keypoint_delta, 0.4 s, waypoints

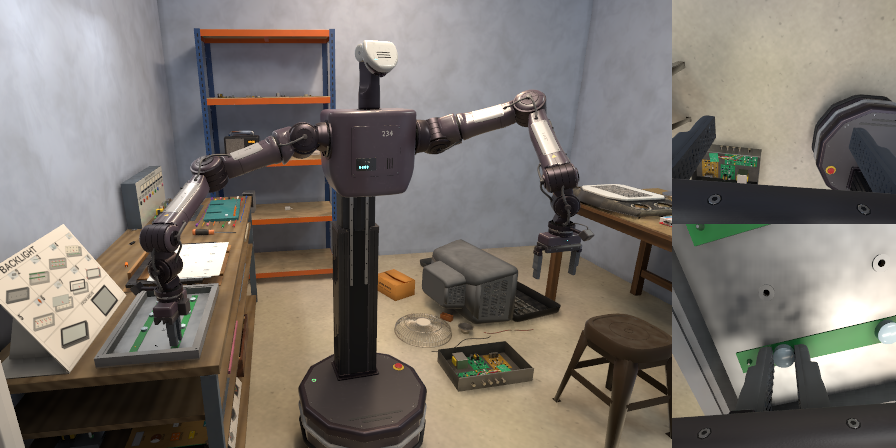R -437 631 1014, 0 100 0, 3 0 100, 17. L 636 522 1174, 0 100 0, -97 0 -23, 110. Base. Camera 1418, 0 30 96, 100 1 0

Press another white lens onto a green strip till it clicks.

R501503500500500509499499492 L499500499500500499500500499 B500500500
